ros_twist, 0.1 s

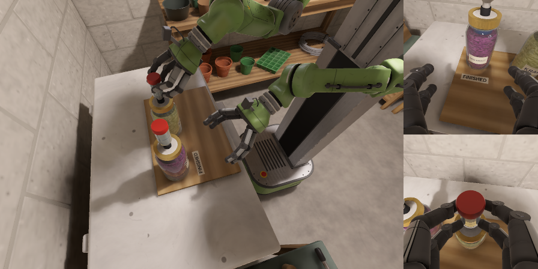R 644 21 231, 79 13 -59, 17 -98 2, 25, tips 19 -20 146, 18 21 146, -18 19 147, -18 -20 146. L 510 186 134, 83 13 -54, 17 -99 1, 115, tips 18 65 146, 18 -65 147, -18 -66 147, -18 65 147. Base. Camera 618 427 586, -12 -52 -85, -96 27 -3

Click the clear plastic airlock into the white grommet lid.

right_twist: {linear: {x: -0.088, y: -0.007, z: 0.012}, angular: {x: 0.00, y: 0.00, z: 0.00}}
right_gripper: {position: 0.026}
right_thumb: {thumb_x: 0.001, thumb_y: -0.012, thumb_z: 0.006}
right_index: {index_x: 0.000, index_y: 0.013, index_z: 0.005}
right_middle: {middle_x: 0.000, middle_y: 0.020, middle_z: 0.004}
right_ring: {ring_x: 0.000, ring_y: -0.011, ring_z: 0.005}
left_twist: {linear: {x: 0.000, y: 0.000, z: 0.000}, angular: {x: 0.00, y: 0.00, z: 0.00}}
left_gripper: {position: 0.115}
left_thumb: {thumb_x: 0.000, thumb_y: 0.000, thumb_z: 0.000}
left_index: {index_x: 0.000, index_y: 0.000, index_z: 0.000}
left_middle: {middle_x: 0.000, middle_y: 0.000, middle_z: 0.000}
left_ring: {ring_x: 0.000, ring_y: 0.000, ring_z: 0.000}
cmd_vel: {linear: {x: 0.000, y: 0.000}, angular: {z: 0.00}}
